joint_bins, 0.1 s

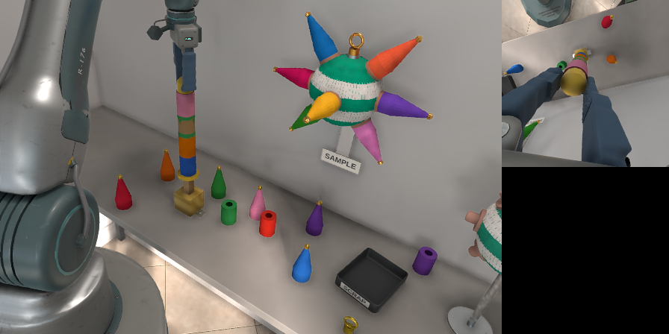R joints -25 31 84 0 64 57, 583 254 410, 1 1 -100, 53 85 1, 38. Torso joints 312. Base. Camera -108 -385 799, 70 43 -57, 56 -83 7

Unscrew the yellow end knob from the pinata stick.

127 126 131 128 127 86 85 128 128 128 128
